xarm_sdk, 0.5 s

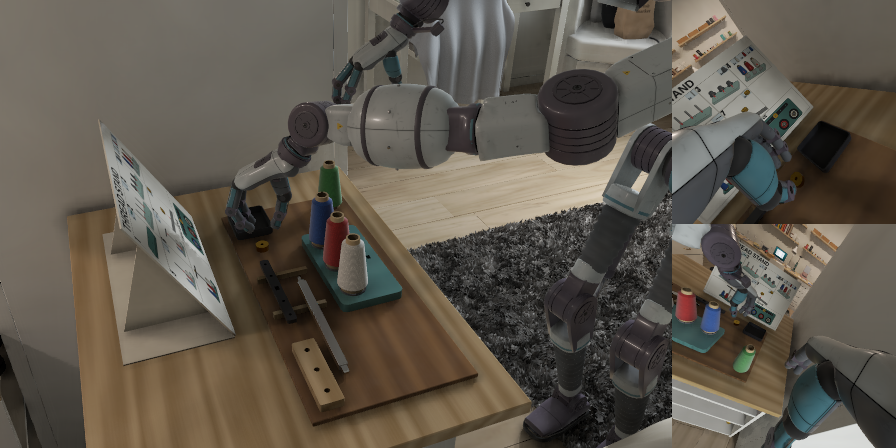R 437 -483 204, 1 0 -100, 92 -39 1, 119, tips 21 -14 152, 30 130 154, 6 130 155. L 802 -369 79, -1 0 -100, -81 59 1, 31, tips 22 -33 153, 34 -85 154, 9 -84 154. Camera 1340 645 807, -49 -68 -54, -81 58 0
right.set_servo_cartesian([437.1, -483.4, 204.3, 179.6, -0.1, 66.8])
right.set_gripper_position(850)
right.move_thumb(21.3, -13.5, 151.9)
right.move_index(29.9, 129.6, 153.6)
right.move_middle(5.8, 130.3, 154.5)
left.set_servo_cartesian([801.8, -368.7, 78.6, 179.5, -0.1, -126.2])
left.set_gripper_position(219)
left.move_thumb(21.5, -33.3, 152.9)
left.move_index(33.6, -84.7, 154.4)
left.move_middle(8.9, -84.1, 154.2)

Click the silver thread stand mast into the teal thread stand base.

right.set_servo_cartesian([436.8, -483.7, 203.6, 179.6, -0.1, 66.8])
right.move_thumb(21.3, -13.4, 152.0)
right.move_index(30.0, 129.5, 153.6)
right.move_middle(5.7, 130.2, 154.5)
left.set_servo_cartesian([804.5, -370.6, 61.6, 180.0, 0.4, -125.7])
left.set_gripper_position(241)
left.move_thumb(21.7, -30.6, 153.2)
left.move_index(33.6, -84.7, 154.2)
left.move_middle(9.0, -85.1, 154.7)
